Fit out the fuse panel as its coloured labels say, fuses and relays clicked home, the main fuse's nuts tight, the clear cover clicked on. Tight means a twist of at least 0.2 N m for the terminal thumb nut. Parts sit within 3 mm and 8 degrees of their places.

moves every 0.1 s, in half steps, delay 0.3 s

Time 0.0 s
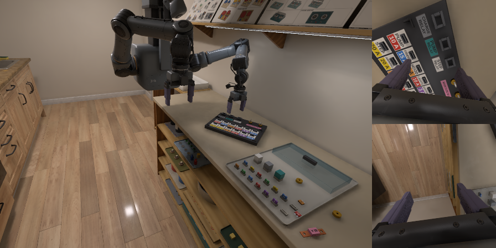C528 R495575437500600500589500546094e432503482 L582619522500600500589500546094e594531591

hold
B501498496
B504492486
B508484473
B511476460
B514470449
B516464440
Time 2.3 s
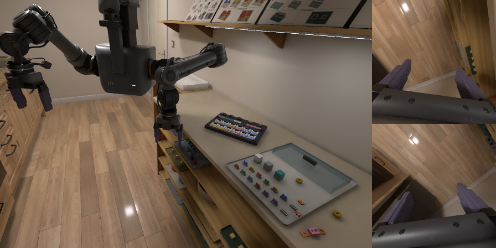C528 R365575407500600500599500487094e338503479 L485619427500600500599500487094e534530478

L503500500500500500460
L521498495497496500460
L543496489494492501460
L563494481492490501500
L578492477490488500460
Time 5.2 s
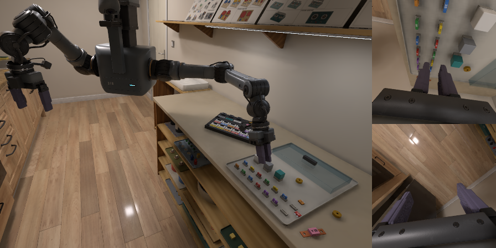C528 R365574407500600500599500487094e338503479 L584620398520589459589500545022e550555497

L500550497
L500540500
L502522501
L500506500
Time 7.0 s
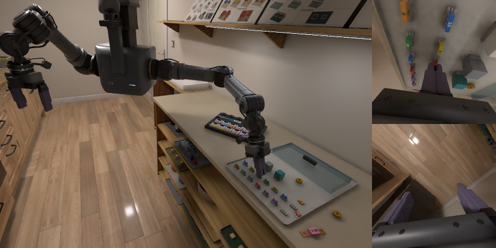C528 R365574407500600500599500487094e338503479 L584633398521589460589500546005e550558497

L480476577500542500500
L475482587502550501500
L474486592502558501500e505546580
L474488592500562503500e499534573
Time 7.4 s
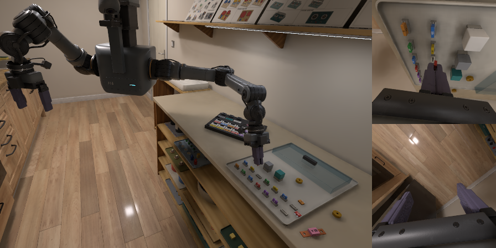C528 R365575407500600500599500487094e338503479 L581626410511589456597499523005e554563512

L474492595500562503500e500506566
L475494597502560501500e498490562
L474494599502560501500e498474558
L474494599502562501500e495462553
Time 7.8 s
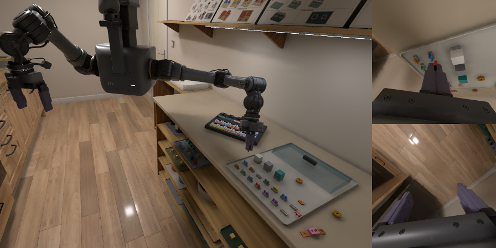C528 R364575407500600500599500487094e338504479 L575623431491589455598500479005e555569529

L475496600500562500500e494454550
L477496599500562500500e493444544
L475500600502560501500e490434535
L477498601502560501500e488426528
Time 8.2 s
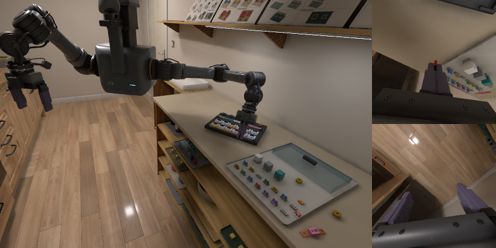C528 R365574407500600500599500487094e338503479 L570622453472589464578499438005e554562541

L477498601502562501500e486420517
L479502603502562501500e480412511
L480502601502560501500e476406500
L480504601500560500500e471404492
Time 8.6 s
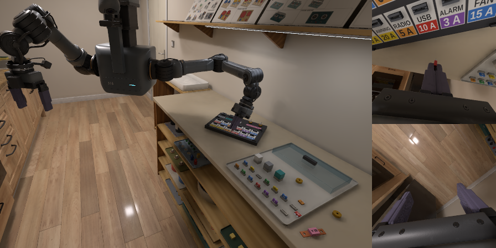C528 R365574407500600500599500487094e338503479 L565621475459589481542500409005e551546548

L480504601499560502500e467408484
L481506602500560500500e470426484
L484508599500558500500
L486512588500554500500
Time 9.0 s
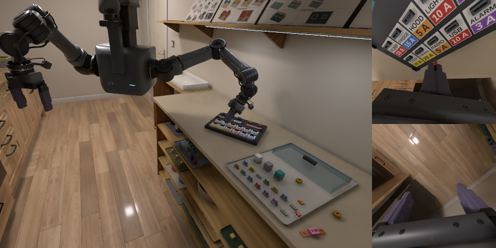C528 R365574407500600500599500487094e338504479 L560622497455589501497500400005e545526547

L490514576502548501500
L492514556502538501500
L496516537501528498500
L497510518501516498500
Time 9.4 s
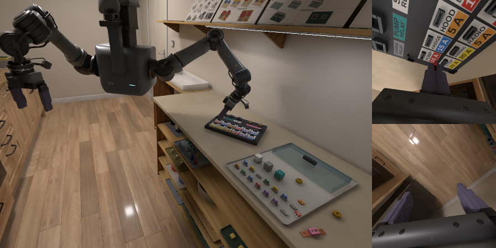C528 R365575407500600500599500487094e338504479 L557625517459589519457500410005e540517545

L499504504500506500500
hold
hold
L502504501
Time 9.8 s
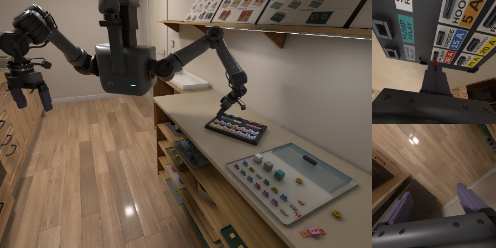C528 R365575407500600500599500487094e338504479 L557627522462589525445500416005e540515544

L502510501
L500512500
L500512500
L500514500
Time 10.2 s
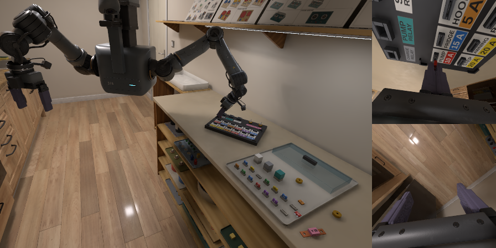C528 R365575407500600500599500487094e338504479 L557628522462589525445500416005e540516544

L500516500
L500520500
L500524500
hold
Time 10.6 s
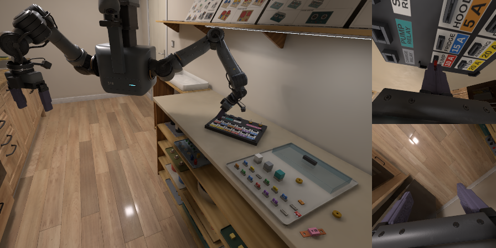C528 R365575407500600500599500487094e338504479 L557630522461589525445500416005e541517544

L500516500
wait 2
L500508500
L500500500500500500518
hold
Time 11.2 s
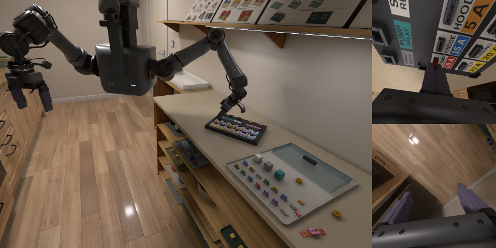C528 R365575407500600500599500487094e338504479 L557631522461589525445500416005e541518543

hold
L500500500
hold
hold
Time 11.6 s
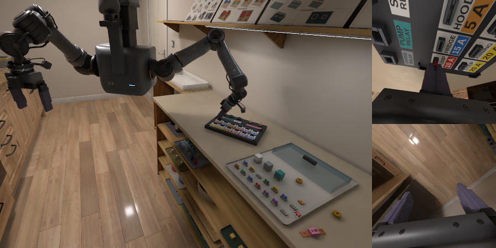C528 R365575407500600500599500487094e339504479 L557631522461589525445500416013e541518543

L500496500
L500486500
L501474496
L506468470498504496500
L510472441496506495500
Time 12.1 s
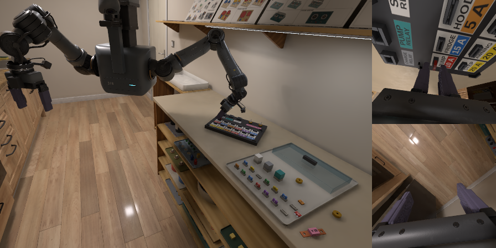C528 R365574407500600500599500487094e338504479 L557630522461589525445500416023e541517544

L514480414495510494500e512508469
L518486392493514490500e520518458
L519490381491516489500
L521496377489518487500
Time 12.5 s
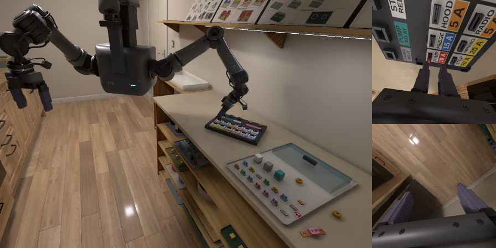C528 R365575407500600500599500487094e338504479 L558624513465590525443500418023e541516540

L522500376489518487500e508510423
L522500373489518487500e505510417
L522502373486518488500e507522421
L520506375486518488500
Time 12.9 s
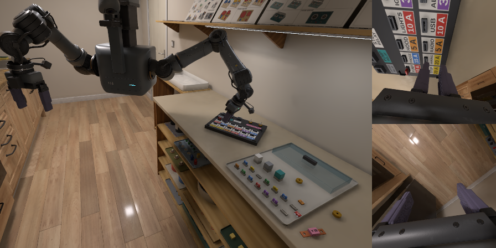C528 R365575407500600500599500487094e339504479 L563622487476595522432500426023e544519526

L520508375486518488500
L522510373485518490500
L522514373485520490500
L520518375485520490500
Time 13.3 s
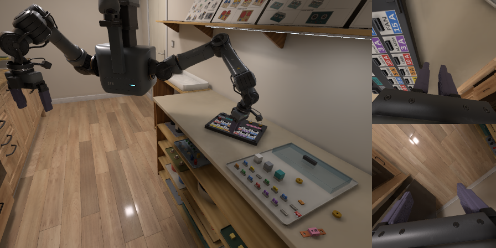C528 R365575407500600500599500487094e339504479 L568623455488598515422500437023e545525508

L517520390487516491500
L514524407487514491500
L510526434487512494500
L507528459491510496500
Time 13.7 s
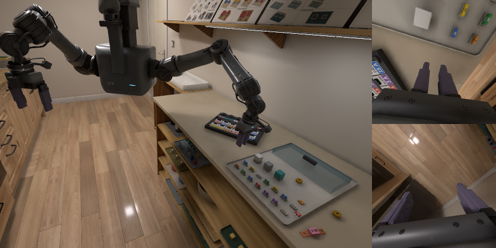C528 R365574407500600500599500487094e339504479 L572626432495600507415500448023e540530488

L505516479
L503504492
hold
hold
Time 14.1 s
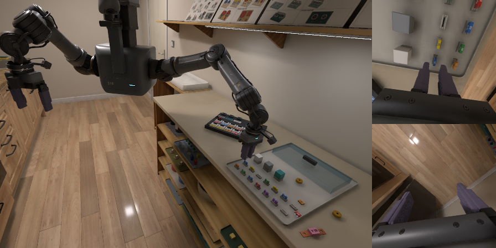C528 R365575407500600500599500487094e339504479 L573632419499600501411500455023e538534481

hold
hold
L499512502498498499500
L500524503498496499500
L500526503
